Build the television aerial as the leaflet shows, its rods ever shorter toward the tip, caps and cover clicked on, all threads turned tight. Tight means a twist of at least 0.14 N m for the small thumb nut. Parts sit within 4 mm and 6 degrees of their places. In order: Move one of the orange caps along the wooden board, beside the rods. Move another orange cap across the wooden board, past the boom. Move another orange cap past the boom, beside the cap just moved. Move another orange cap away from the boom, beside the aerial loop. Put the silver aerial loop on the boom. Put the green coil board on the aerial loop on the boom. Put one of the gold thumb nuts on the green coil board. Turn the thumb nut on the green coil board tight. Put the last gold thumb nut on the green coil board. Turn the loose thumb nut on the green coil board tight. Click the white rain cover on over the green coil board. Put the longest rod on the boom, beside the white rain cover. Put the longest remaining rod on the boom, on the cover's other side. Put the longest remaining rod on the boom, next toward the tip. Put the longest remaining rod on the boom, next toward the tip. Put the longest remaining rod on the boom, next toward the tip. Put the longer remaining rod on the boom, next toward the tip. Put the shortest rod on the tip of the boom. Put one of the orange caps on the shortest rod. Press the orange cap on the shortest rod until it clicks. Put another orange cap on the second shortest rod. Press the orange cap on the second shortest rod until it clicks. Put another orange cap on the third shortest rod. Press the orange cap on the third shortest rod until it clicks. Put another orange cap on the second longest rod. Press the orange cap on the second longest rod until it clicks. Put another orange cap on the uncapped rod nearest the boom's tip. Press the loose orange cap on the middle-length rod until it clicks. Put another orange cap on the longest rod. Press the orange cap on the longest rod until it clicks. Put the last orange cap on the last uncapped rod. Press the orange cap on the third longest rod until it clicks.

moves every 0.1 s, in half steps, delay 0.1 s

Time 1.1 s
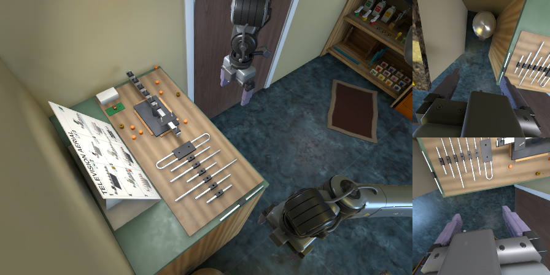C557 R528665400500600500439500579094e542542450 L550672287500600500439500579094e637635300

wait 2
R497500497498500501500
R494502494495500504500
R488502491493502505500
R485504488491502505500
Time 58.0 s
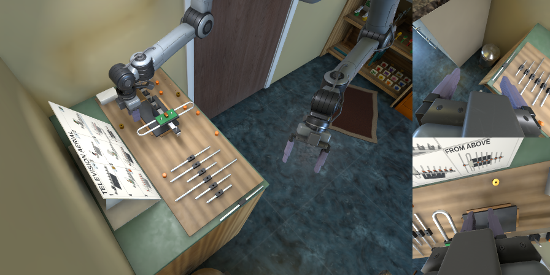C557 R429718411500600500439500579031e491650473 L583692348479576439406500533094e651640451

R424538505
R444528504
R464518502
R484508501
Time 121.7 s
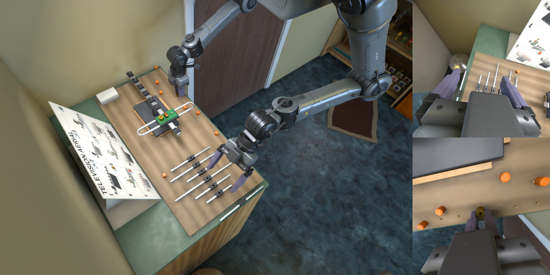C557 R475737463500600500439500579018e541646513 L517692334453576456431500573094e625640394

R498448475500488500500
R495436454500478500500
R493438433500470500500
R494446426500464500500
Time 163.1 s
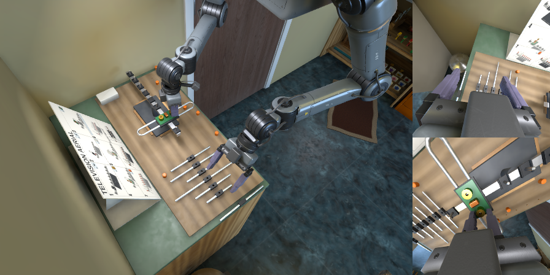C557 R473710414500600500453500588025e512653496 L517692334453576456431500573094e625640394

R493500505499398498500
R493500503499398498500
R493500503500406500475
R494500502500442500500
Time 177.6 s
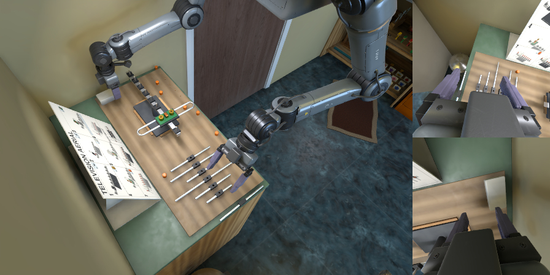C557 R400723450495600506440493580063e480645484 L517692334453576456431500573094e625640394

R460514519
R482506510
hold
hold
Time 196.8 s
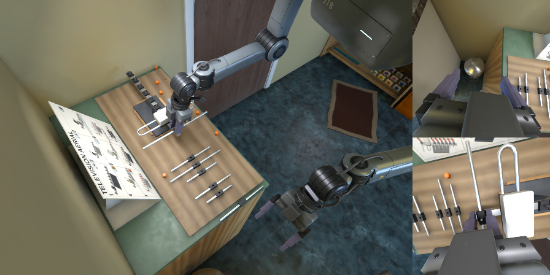C557 R476713394483598487439500579024e562652449 L551692295447576463442500582094e667640339

R502464499
R506454491501500497500
R516460481504500495503
R531490459507500493500
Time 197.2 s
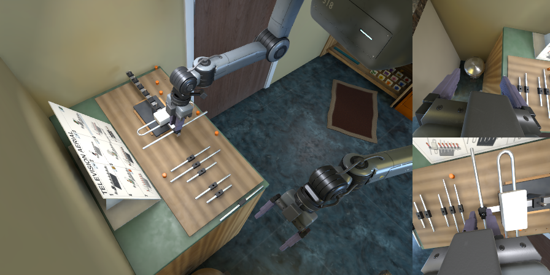C557 R477705393484598487439500579024e563652449 L551692295447576463442500582094e667640339

R546528445508500490500
R555554437509500488500
R556566435509500488500
R553570437509500488500
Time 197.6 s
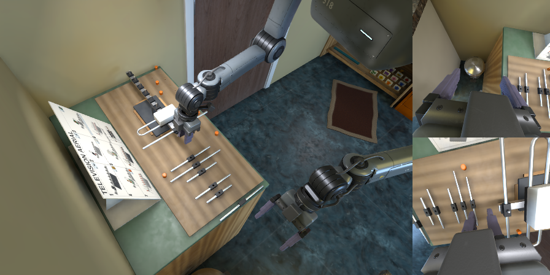C557 R489714379493600495439500579027e558651445 L551692295448576463442500582094e667640339

R548568444507498489500
R536552459506498491500
R523532472504500495500
R510514486
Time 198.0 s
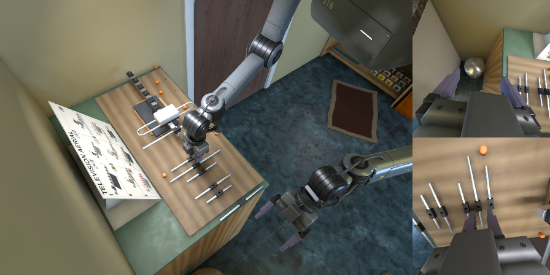C557 R497726370500600500439500579027e555650437 L551692295447576463442500582094e667640339

hold
hold
R498500501
R500502500
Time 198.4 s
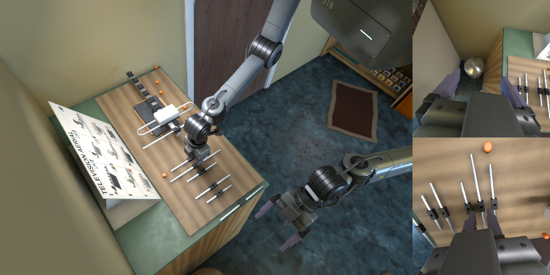C557 R498726369500600500439500579027e555649436 L551692295447576463442500582094e667640339

R500512500
R498526501
R497536499
R497542499
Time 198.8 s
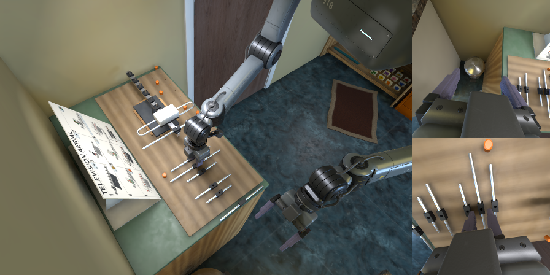C557 R497732369500600500439500579027e553649435 L551692295447576463442500582094e667640339

R500536500
R500526500
R500514500
hold
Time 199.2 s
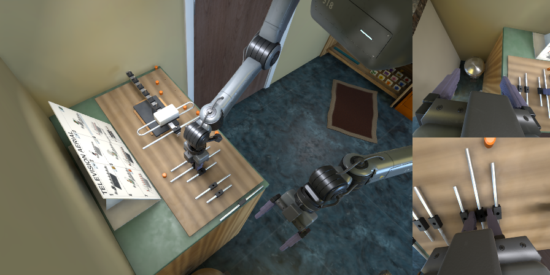C557 R497738369500600500439500579027e552648433 L551692295447576463442500582094e667640339

hold
R500500500500500500473
R500502500
hold
hold
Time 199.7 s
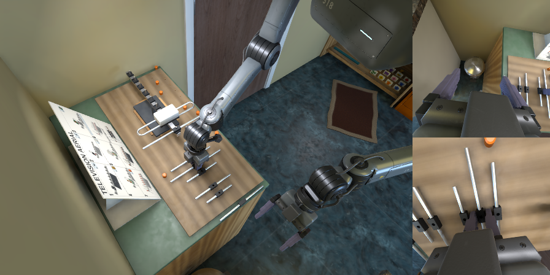C557 R497738369500600500439500579015e552648433 L551692295447576463442500582094e667640339

hold
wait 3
R500484500
R500466500
R496440505
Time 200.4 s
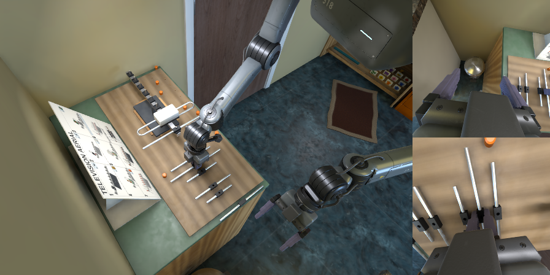C557 R497735369500600500439500579015e553649434 L551692295447576463442500582094e667640339

R490416511
R481408523
R473410536
R462420549
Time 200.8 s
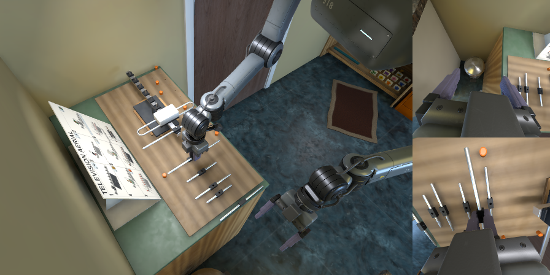C557 R494718373499600499438500579015e556650440 L551692295447576463442500582094e667640339

R454432559
R447448570
R443460575
R440470577
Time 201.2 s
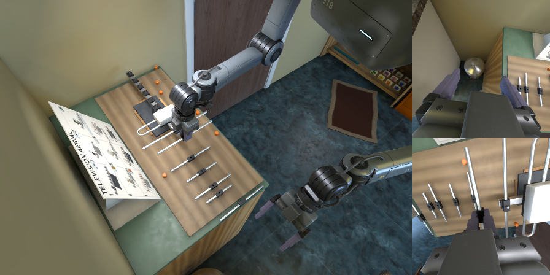C557 R484704387500600500438500579015e555651443 L551692295447576463442500582094e667640339

R438476578
R439480580
R439482580
R436488579
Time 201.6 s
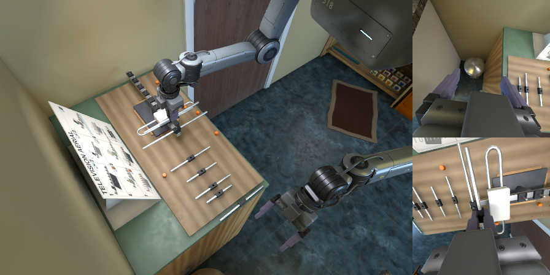C557 R471698404500600500438500579015e551650444 L551692295447576463442500582094e667640339

R436498579
R444516572
R455532561
R474536537
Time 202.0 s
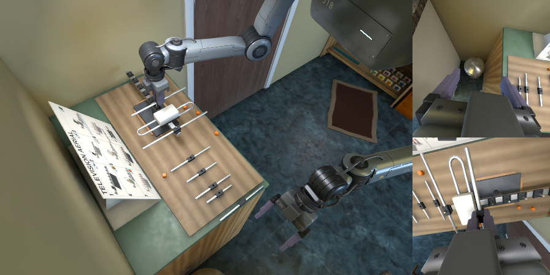C557 R458700421500600500438500579015e544648446 L551692295447576463442500582094e667640339

R490532514
R498520501
hold
hold
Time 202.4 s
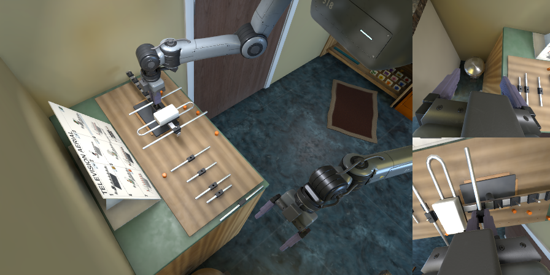C557 R455706424500600500438500579015e543648447 L551692295447576463442500582094e667640339

hold
R500506500
R500512500
R500514500
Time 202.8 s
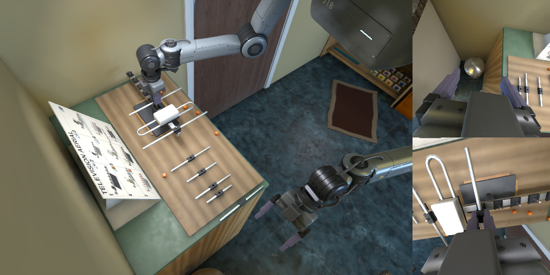C557 R455707424500600500438500579015e543648447 L551692295447576463442500582094e667640339

R499516498
R497522499
R500526500
R501522502
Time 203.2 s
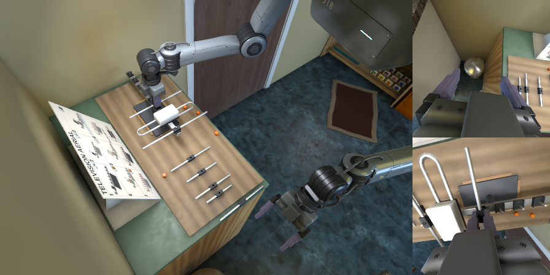C557 R455712424500600500438500579015e542648448 L551692295447576463442500582094e667640339

R501516502
R500508500
hold
hold
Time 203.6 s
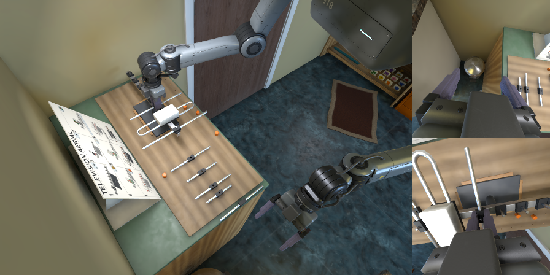C557 R455714424500600500439500579015e542648448 L551692295447576463442500582094e667640339

R500500500500502500510
R500500500500502500509
hold
hold
hold
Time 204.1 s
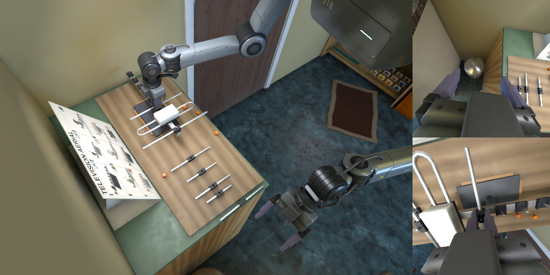C557 R455714424500600500439500579024e542648448 L551692295447576463442500582094e667640339

hold
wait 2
R500488500 L499504503498506501460
R500476500 L499510506499512503460
R500458500 L497516511498520504460
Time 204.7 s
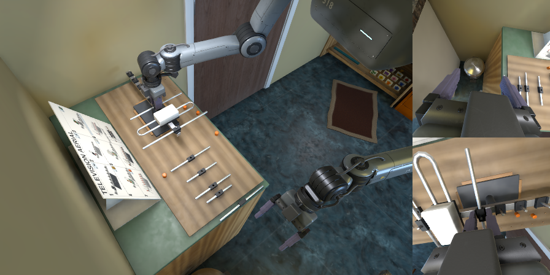C557 R455711424499600500439500579024e542648448 L551693296445576465446500584090e668639338

R502448499 L496522517497528507460
R500454500 L495526519496534509470
R500470500 L497528521496536509500
R500486500 L497528521498536508500
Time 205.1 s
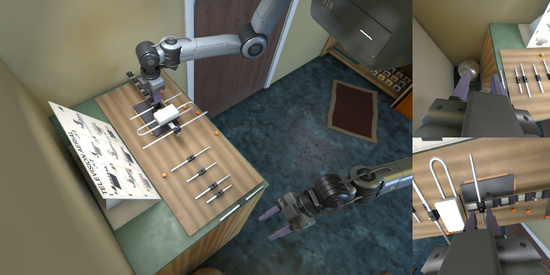C557 R455702424500600500439500579024e543648447 L550699300434571477468501595046e672636331

L497526521498534508500
L497526521498534508500
R500500500 L498528523501536509500
L497526521501536509500
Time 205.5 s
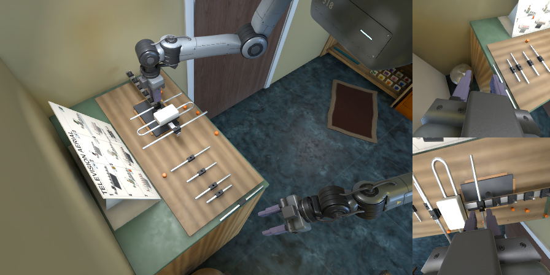C557 R455701424500600500439500579024e543648447 L549705305426567496494500600046e672634322

L497526521501534509500
L499528524501534509500
L500526523501536509500
L499526522503536508500
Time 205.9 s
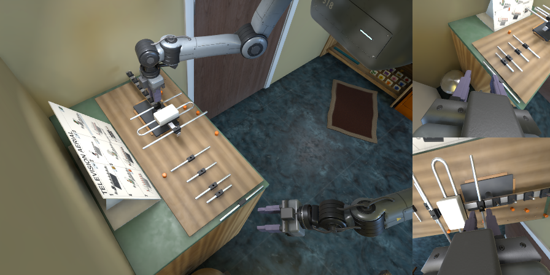C557 R455701424500600500439500579024e543648447 L549711310423561516521500598046e668633313

L499526522503534508500
L500528523503534508500
L502528522504536507500
L502526522504536507500
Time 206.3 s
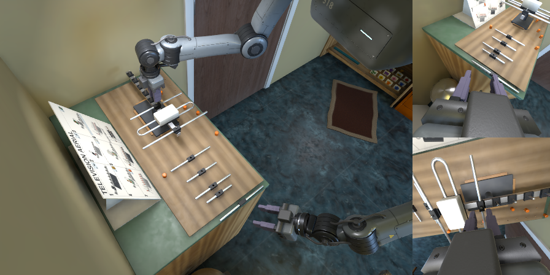C557 R455701424500600500439500579024e543648447 L549717315426556538546500589046e659634304

L502528522505534509500
L501532525507534507500
L500536526506534506500
L495544529503532505500
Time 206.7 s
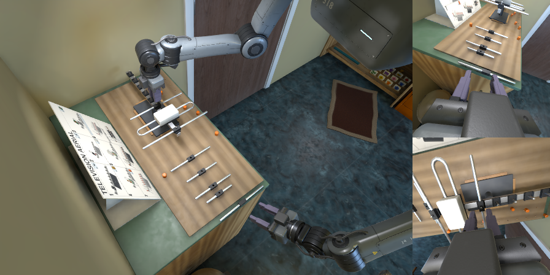C557 R455701424500600500439500579024e543648447 L549723319434550556565500576046e650636299

L491550534505528504500
L487544529504518502500
L487532517500508500500
L496518509
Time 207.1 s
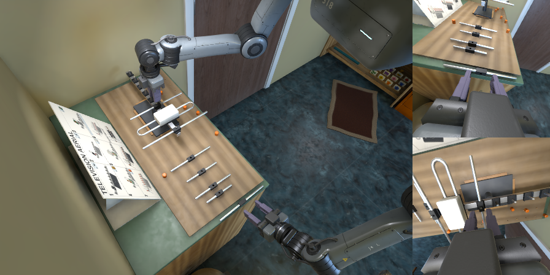C557 R455701424499600500439500579024e543648447 L547733326444547568577500563046e628640298

hold
L502502499500500500500
hold
hold
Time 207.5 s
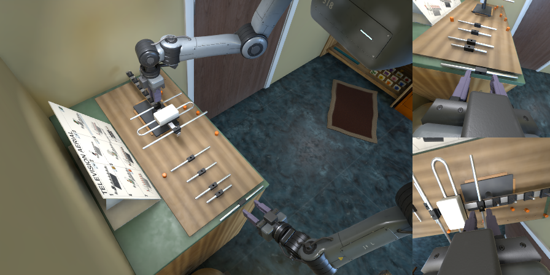C557 R455701424500600500439500579024e543648447 L547734326444547568578500563046e627640298

hold
hold
L494506509
L484512517
L480516524
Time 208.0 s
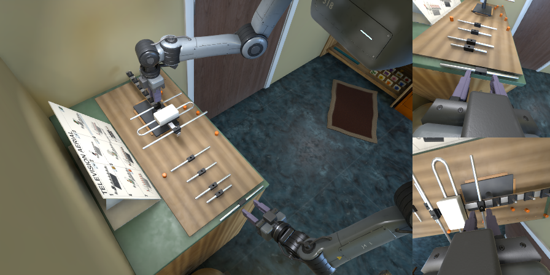C557 R455701424500600500439500579024e543648447 L545735328444547568577500563046e625641299

L480516524
L486512518
L489508512
hold
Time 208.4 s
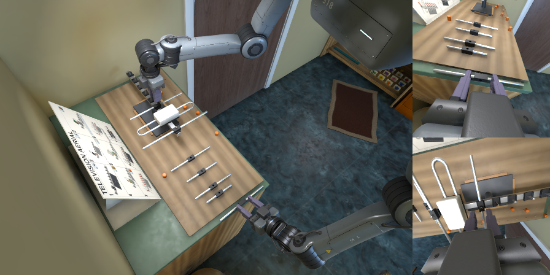C557 R455701424500600500439500579024e543648447 L542738332444547568578500563046e621642302

hold
L501500502500500500494
hold
L500500500
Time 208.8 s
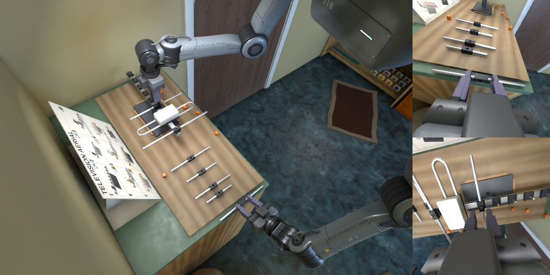C557 R455701424500600500439500579024e543648447 L542738332444547568578500563041e621642302

L500500500500500500494
hold
L500500500500500500494
hold
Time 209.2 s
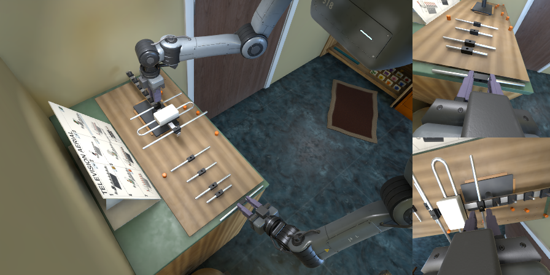C557 R455701424500600500439500579024e543648447 L542738332444547568577500563032e621642302

L500500500500500500494
hold
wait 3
L498490501
L496480505498500497500
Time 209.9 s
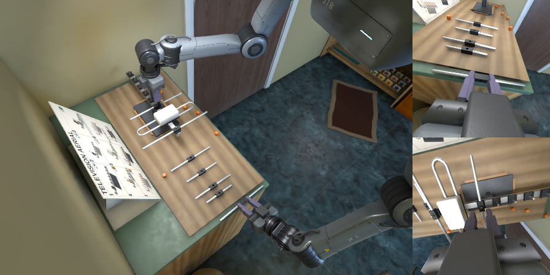C557 R455701424500600500439500579024e543648447 L542738332444547568578500563032e622642302

L497482507490502492500
L495486508483502487500
L492490510477500481500
L492494510472500477500
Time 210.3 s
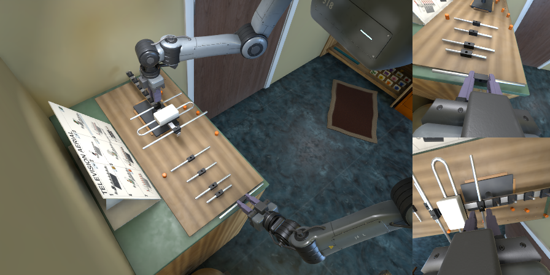C557 R455701424500600500439500579024e543648447 L541734334448555565578500562032e628642301

L491494508472500477500
L492494510472500477500
L492494510471500476500
L492494510471500476500
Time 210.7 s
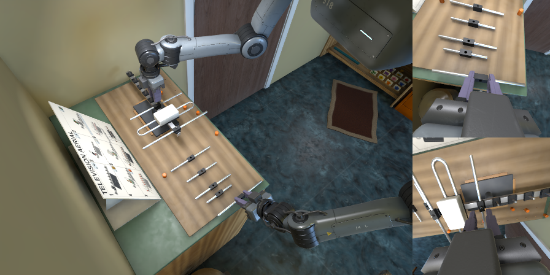C557 R455701424500600500439500579024e543648447 L539733336461578549578500563032e630641300

L493496507470500478500
L495498508470502478500
L495498508471502476500
L493498507471500476500
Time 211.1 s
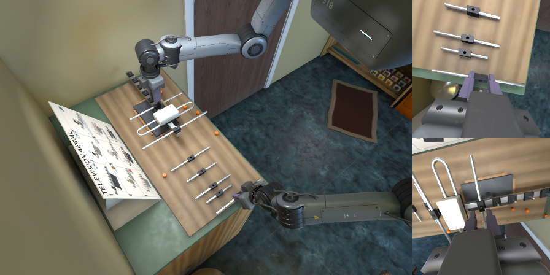C557 R455701424500600500439500579024e543648447 L538732338476592530578500562032e623642302

L494502506471500476500
L497504507471500476500
L497504507472500477500
L496504505472502477500
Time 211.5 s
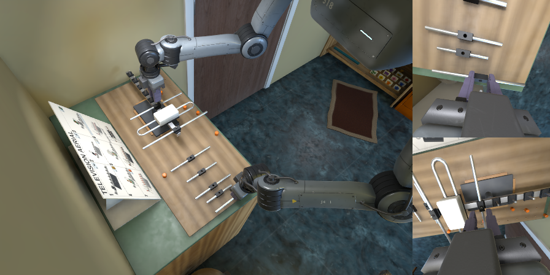C557 R455701424500600500439500579024e543648447 L536732339493599509578500562032e610645309

L496506505471502476500
L496506505469500477500
L497508507470500478500
L497508507472500477500
